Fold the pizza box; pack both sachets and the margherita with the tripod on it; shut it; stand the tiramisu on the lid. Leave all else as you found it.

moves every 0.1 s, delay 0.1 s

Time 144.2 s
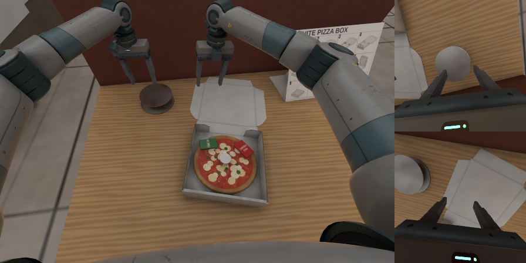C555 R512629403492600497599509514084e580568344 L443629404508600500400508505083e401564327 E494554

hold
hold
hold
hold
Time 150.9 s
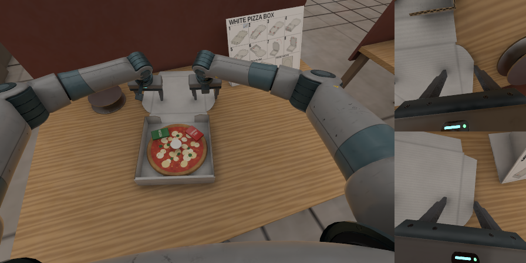C555 R510655409508593537600492500086e579584340 L445655406489592537401492492085e393579320 E494554

R485482498500499510500 L509500499500501505500
R484477497500499520507
R483477498500499526500
R483480497500499526500 L508502498
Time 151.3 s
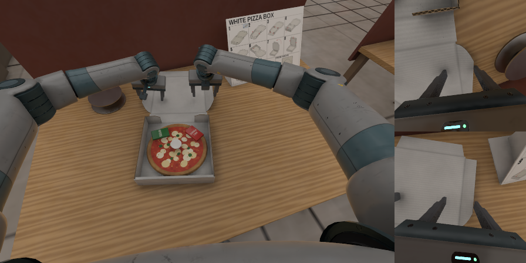C555 R508649409498593537600502500086e581583341 L446654406483591537401485492084e397578323 E494554

R480486496497497521500
R479493494494495515500 L507502498
R479496495491494513500
R480498496490495514500
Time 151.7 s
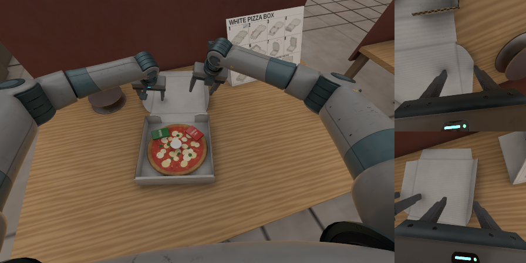C555 R503645408477592532597524503085e590585338 L446654407484591537401485492085e397578323 E494554

R482499498491496513500
R482501498492497511500
R482505498492497509500
R483508498492497506510
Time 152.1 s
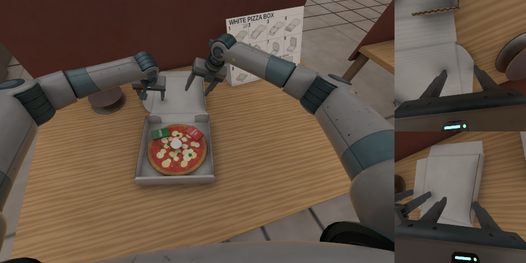C555 R498644408464591520593536504084e588586338 L446654407484591537401486492085e397578323 E494554

R486511498493497504500
R488513498494497502490 L505501498
R490516498495498501500 L509496498500500497500
R492517498496498500500 L512490499500500494500
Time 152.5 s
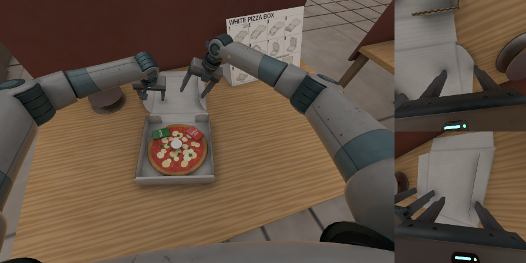C555 R494648408461591511592539504086e581587339 L447654407484592537401486492085e397578323 E494554

R493510498 L514483499500500486500
R494504498499499501500 L515478499501501479500
L516477498502501474500
R494502498 L517479498502501475500e475505484
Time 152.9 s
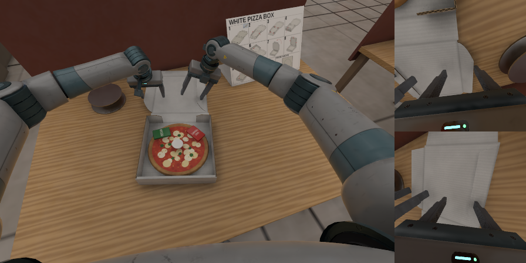C555 R493651407463593507593537503085e577587340 L449650406500593537400503492086e392578320 E494554

L518484498499503480500
L521490496495505486500
L523495496492506488500
L522497498491505487500
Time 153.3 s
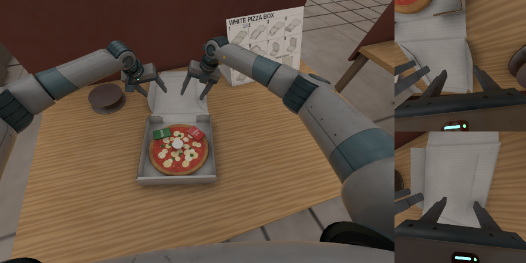C555 R493651408463593507593537504085e577587340 L453645406521591535403524495085e386579316 E494554

L519500499491504487500
L516501500492503488500
L516505500492503490500
L517507500493503493500
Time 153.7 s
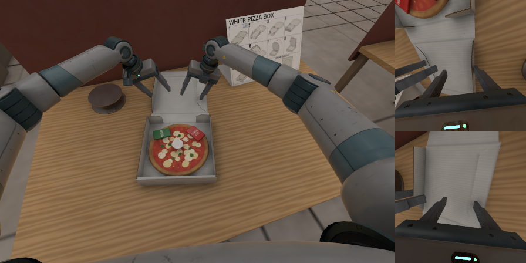C555 R493651408463593507593537504085e576587340 L458645406534591523407536496084e389580318 E494554

L517511499494503495500
L515513499494503497500
L512516499495502499500
L509517499495502500500
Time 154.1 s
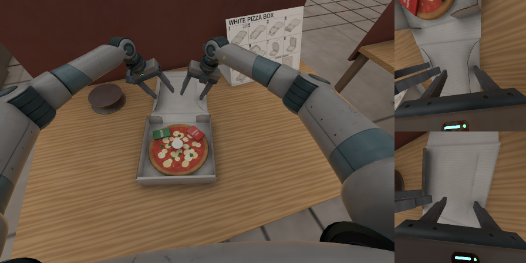C555 R493651408463592507593537504085e576587340 L462648406538591514408539496083e395581321 E494554

L506514499
R496501498 L502508499498501500500
R497496498498499500500 L499499498498501501500
R499491498497499497500 L497493498497501503500
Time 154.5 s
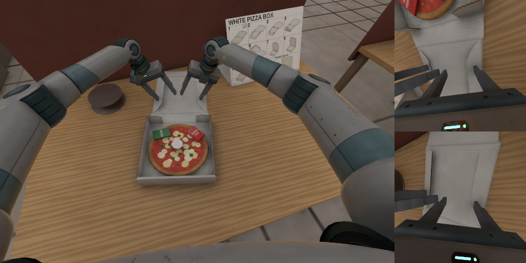C555 R492651408462592507593537504085e576587340 L464651407537592510407538496083e401582323 E494554

R504489499497499493500 L492491498497501508500
R510490499499499489500 L488491498498501512500
R515494499500500485500 L484496498499500516500
R519500499501500482500 L482500498500500518500
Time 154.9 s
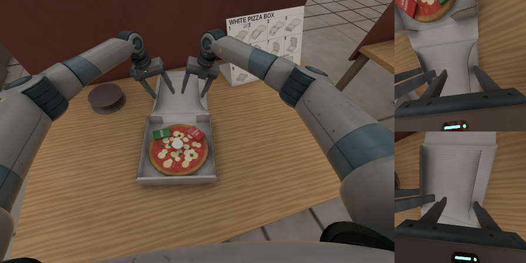C555 R494648407470595504595530504084e573582342 L462648406529596506404529496083e404578325 E494554

R520505499501500482500 L481504498500500518500e515487508
R520507499501500484500 L481506498500500516500
R514504500501500489500 L486504499500500511500
hold
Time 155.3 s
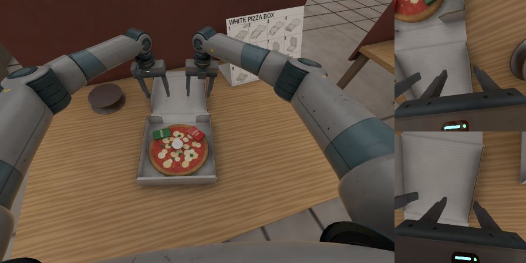C555 R502650407494600505600506504084e567578343 L454650405506600506400506496083e407573327 E494554

hold
hold
hold
hold
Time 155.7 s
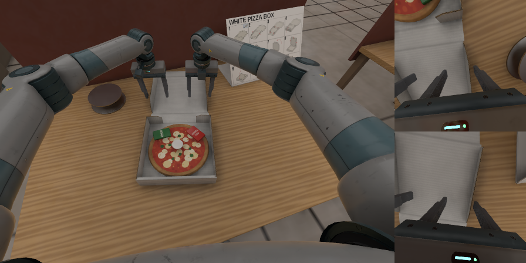C555 R503650407496600505600503504084e566577344 L453650405503600506400503496083e408573328 E494554

R500499498
L501500498
hold
hold
L501499498
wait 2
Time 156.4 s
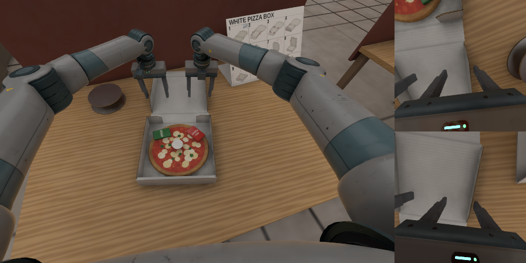C555 R503650407496600505600503504084e566577344 L453651405503600506400503496083e408573328 E494554

R504478496 L495501488493501492493
R507457494500500500497 L490504479488502486483
R508441492500496498500 L484508481489502487500
R506440490499490495500 L484509489495501493478
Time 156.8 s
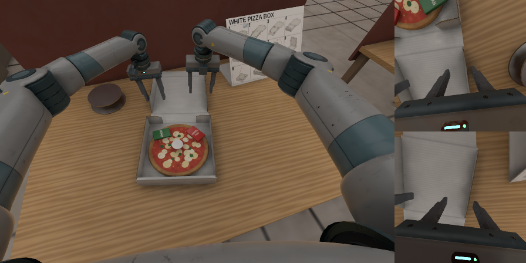C555 R504641406496600506600503504081e569574344 L451652401513599496401513497066e406574326 E494554

R504443489499482492500 L490507496
R503447490498476489494 L495503498500500500460
R501452489498472487500 L499500499500500500460
R501456490498471486496 L500499499500500500486
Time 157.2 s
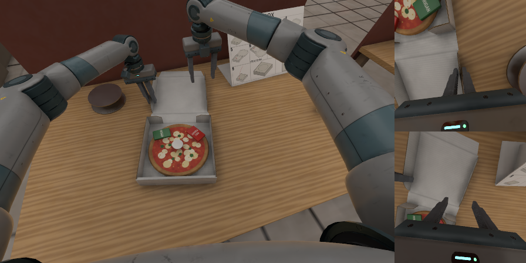C555 R506623403504600505597495523075e570562346 L448654400517598494402517497014e404577325 E494554

R499459490499470486500
R499460491499471486496e480461501
R499460492499471486500e481453499 L500496499503500502500
R500460492499471486497e483445496 L500493498507500504500
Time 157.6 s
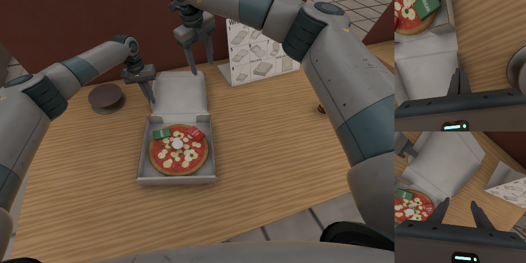C555 R505606400521597509576478561067e564549347 L448655400517598494402517497002e404577325 E494554

R500460492498471487500e485447493 L500488497514499506500
R499459492498471487496e486454492 L501483494520499508500
R499460492499472487500e487462492 L501479492525498510500
R498462493499472487496e489463490 L502478490528498511500
